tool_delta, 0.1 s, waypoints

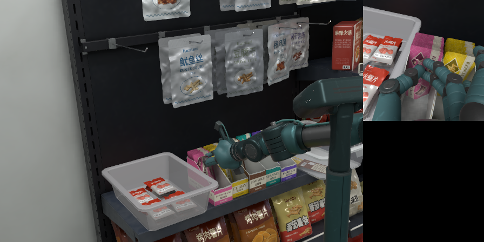R 54 568 1328, -56 43 71, 74 -13 66, 0, tips 0 -7 143, 35 83 143, 12 7 149, -12 1 146, -35 82 143. Camera 1785, -2 31 95, 100 7 0

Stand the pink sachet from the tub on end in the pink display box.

R501501499501499500501t500495501i500513491m500503498r500509501l500516489
